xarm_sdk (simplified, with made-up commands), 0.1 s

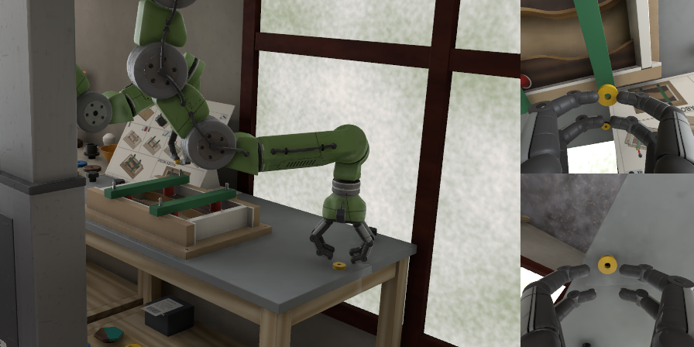R 420 -381 795, 0 0 -100, -52 85 0, 37, tips 18 -30 133, 18 23 130, -18 24 129, -18 -23 130. L 446 167 900, 0 1 -100, 24 97 1, 21, tips 18 19 131, 18 -18 130, -18 -11 128, -18 11 128. Base. Camera -748 -1203 1333, 71 66 -24, 68 -73 4
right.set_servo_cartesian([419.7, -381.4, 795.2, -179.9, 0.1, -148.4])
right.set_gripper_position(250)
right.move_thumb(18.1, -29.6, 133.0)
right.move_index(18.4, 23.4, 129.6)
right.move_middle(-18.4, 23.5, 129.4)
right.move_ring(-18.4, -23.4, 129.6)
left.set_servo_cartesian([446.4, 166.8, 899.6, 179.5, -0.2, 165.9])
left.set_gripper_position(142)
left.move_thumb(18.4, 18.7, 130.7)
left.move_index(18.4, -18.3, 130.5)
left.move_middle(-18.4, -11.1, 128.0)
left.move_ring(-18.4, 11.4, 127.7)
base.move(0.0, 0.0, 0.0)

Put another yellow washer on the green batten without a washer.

right.set_servo_cartesian([420.6, -381.8, 793.4, -180.0, 0.1, -149.9])
right.set_gripper_position(246)
right.move_thumb(18.1, -26.1, 130.5)
right.move_index(18.4, 26.1, 131.3)
right.move_middle(-18.4, 25.4, 130.3)
right.move_ring(-18.4, -26.1, 131.2)
left.set_servo_cartesian([447.4, 163.0, 893.1, 179.8, 0.0, 165.5])
left.set_gripper_position(41)
left.move_thumb(18.4, 12.8, 127.8)
left.move_index(18.4, -9.7, 126.6)
left.move_middle(-18.4, -10.1, 126.9)
left.move_ring(-18.4, 10.5, 127.7)
